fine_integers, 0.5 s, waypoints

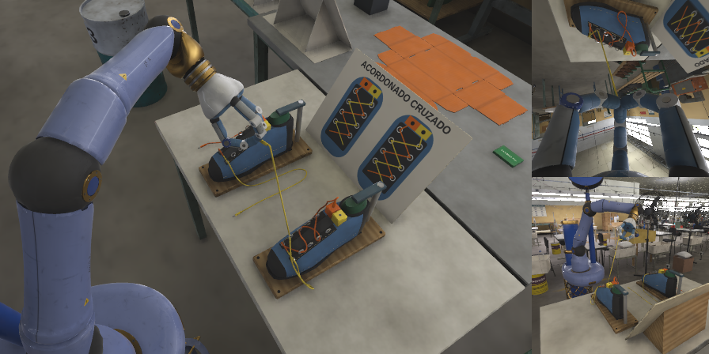R 514 145 346, 38 -67 -64, 83 -6 56, 0, tips 0 -9 132, 7 5 133, -6 3 131. Base. Camera 279 -277 856, 31 53 -79, 86 -50 0
51449,14533,34557,18178,13477,-1289,0,0,-891,13218,708,465,13276,-581,295,13132,0,0,0

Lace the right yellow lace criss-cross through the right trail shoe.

50777,17189,49144,13784,19462,543,0,0,-403,12917,158,-35,12827,-58,13,12748,0,6,4
